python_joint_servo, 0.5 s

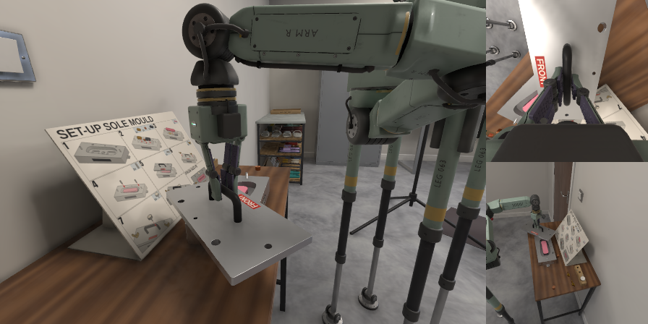R joints -61 110 79 100 69 96 40, 711 64 949, 1 1 -100, 99 13 1, 13. Torso joints 594. Base. Camera 826 409 1109, -40 -87 -29, -90 43 -4
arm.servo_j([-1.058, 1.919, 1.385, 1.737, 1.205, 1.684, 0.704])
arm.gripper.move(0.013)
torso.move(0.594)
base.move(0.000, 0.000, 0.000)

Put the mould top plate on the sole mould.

arm.servo_j([-0.920, 1.896, 1.290, 1.971, 1.164, 1.688, 0.965])
arm.gripper.move(0.000)
torso.move(0.595)
